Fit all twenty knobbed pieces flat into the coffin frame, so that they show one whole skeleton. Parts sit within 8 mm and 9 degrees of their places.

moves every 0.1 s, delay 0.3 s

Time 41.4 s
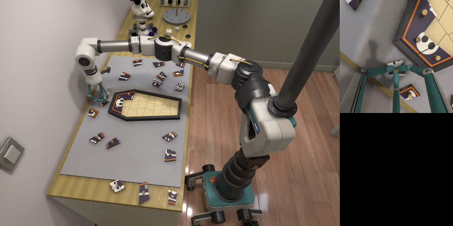C553 R404721439500600500511500401008t500490699i508505699m491505699e492650456

R501498499t500511496i488493495m514492494
R502495499t500506498i493496497m509494496
R502491499
R503483499500498500500t500505498m508495497
R504476498500495500500
R508473498500487500500t500506498m509494496
R513475497500478500500t500507498i491495497m510493496
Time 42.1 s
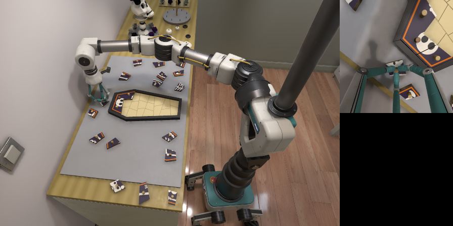C553 R404720439500600500511500401007t500491699i508505699m491506699e492650456

R519482497500466500500t500508497i490495496m511493495
R524488496500457500500
R528494495499450500500
R530497494499446500500
R531499494500444499500t500509497i489494496m512492495e518501522
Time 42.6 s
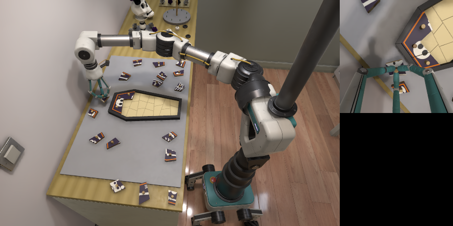C553 R408710439500600500539500408007t500490699i508505699m491505699e496646461

R531499494500443500500m513492495e517500521
R531498494500444500500
R531498495500444499500t500510497i488493495m514491494
R530498495500444499500t500511496i487493494m515490493
R530499494500444499500t500508497i490494496m512492495
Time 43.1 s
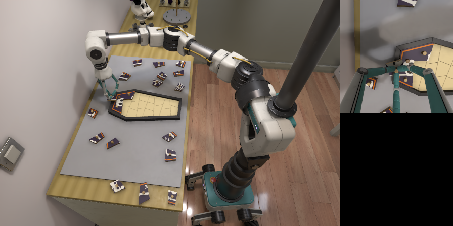C553 R419710437500600500590500457007t500491699i508505699m491505699e502646470

R529499494500446500500t500509497i488494495m513491494
R527500495500451500500t500511497i487493495m515490494
R522505496500460500500t500512496i485492494m517489493
R516510497500470499500t500508497i490495496m512492495
R510511498500481499500t500507498i491495497m511493496
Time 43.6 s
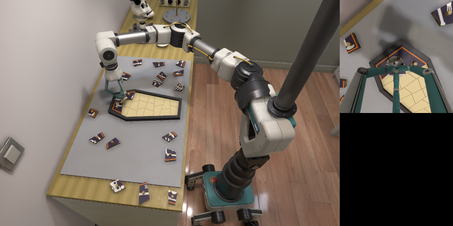C553 R433710435500600500590500545007t500491699i508505699m491505699e511647479

R506509498t500506498i493496497m509494496
R503505499
R502502499499499500500t500506498i493497497
R501500499m508494497
Ri493497498
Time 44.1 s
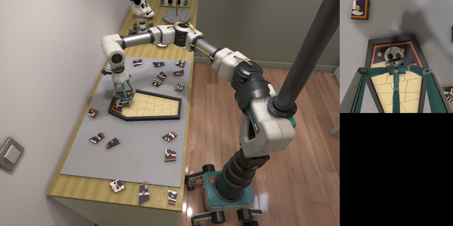C553 R438713434500600500569500573007t500490699i508505699m491505699e513649481

Ri493496498m509494497
hold
hold
R500499499t500505499i494497498m508495497
R499501499t500504499i495497498m507495497
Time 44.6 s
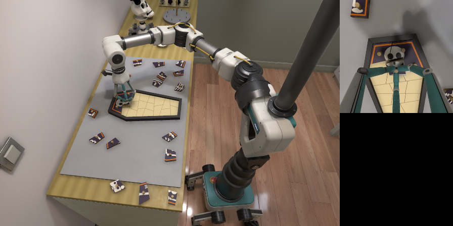C553 R438714434500600499568500574007t500490699i508505699m490505699e514649481

R499503499i496498498m506496497
R500505499t500503499i497499499
R501506500m505496498
R501506500501500501500m506496498
R500504500t500504499i496498499
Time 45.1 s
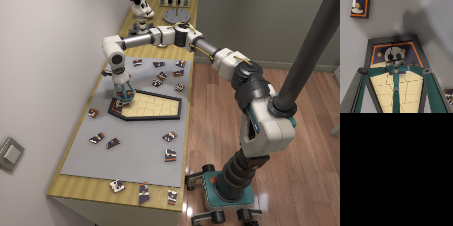C553 R438715434500600499568500573008t500490699i509505699m490505700e513650481

R499502500
hold
Rm505496498
hold
hold
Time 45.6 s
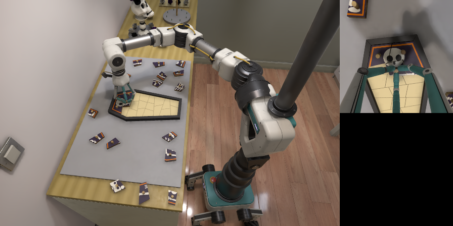C553 R437718434500600500568500573008t500490700i509505699m490505699e513650481

R501499499t500502499i498499499m503498499
R501498499t500499500i500500501m501500500
Ri501501500m499500500
R501496499t500498500i502501500m498501500
R501493499t500498500m498501500
R501490497500501500500t500497500i503501500m498501500
R500486492500506500500t500493500i506503500m495503500
R499484485500514500500e492492493
R497486475500525500500
R496491465500536500500
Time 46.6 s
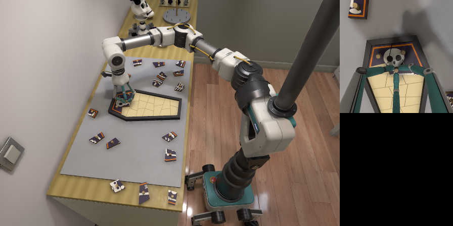C553 R437716434500600500568500573014t500487700i511506699m488507700e513650481

R494496454500546500500
R492498447500554500500
R492498443500558500500
R492498442500560500500
R493498442500560500500
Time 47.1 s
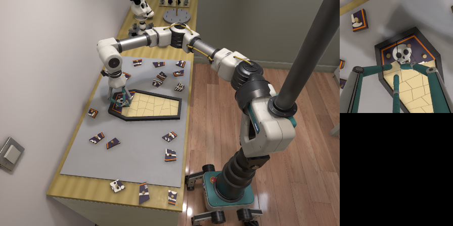C553 R435712423500600500591500542025t500481700i516509699m483509700e507648475

R492499442500560500500e474498463
R492499442500560500500
R492499443500559501500
R493499446500555501500
R494500452500550501500
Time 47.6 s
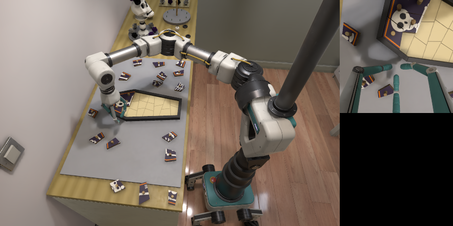C553 R431712399500600500591500458025t500481700i516509699m483509700e495648460

R496505462500540500500
R497510472500529500500
R499513484500517500500
R500511493
R501507498
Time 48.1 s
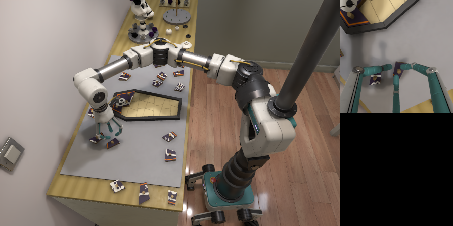C553 R428713376500600500530500405025t500481700i516509699m483509700e485647442

hold
hold
hold
R501503499t500503500i498499500m503498500
R500507499t500505500i496498500m505497500
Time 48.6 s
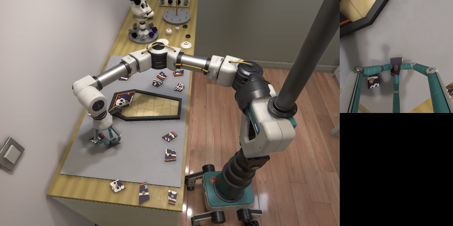C553 R427717373500600500520500402025t500481700i516509699m483509700e485649441

R500510499t500505500
R500509499t500505500i496498500m505497500
Rt500504500i496498500m504498500
R502502499t500505499i494496498m507496498
Rt500515494i481489492m519489491
Rt500511496i487492495m514492494
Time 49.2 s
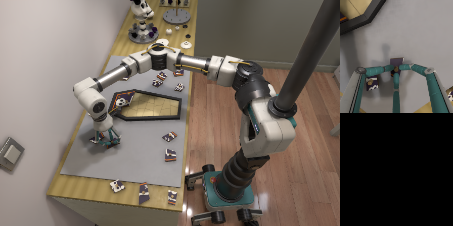C553 R427720373500600500520500402015t500487700i512507699m488506700e485651441

Ri488494496m512493495
R501497500i487492495m513492495
R501495499t500510496m513491494
R501491500
R502484502500499500500t500510497
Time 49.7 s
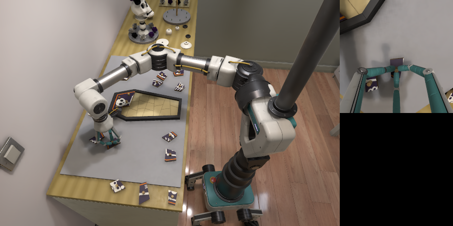C553 R427721373500600500520500402007t500490699i509505699m492505699e485651441

R503477506500497500500
R505474516500492500500
R507475528500485501500
R510482544500477500500
R513488557500471500500i488493495m512492495
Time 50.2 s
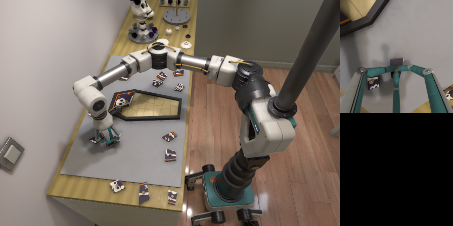C553 R427717374500600500521500402007t500490699i508505699m492505699e485649442

R516494567500466500500t500509497i489493495m512493495
R517497571500464500500m511493495
R516499568500465500500
R514501560500468499500i490494496
R511505547501475499500
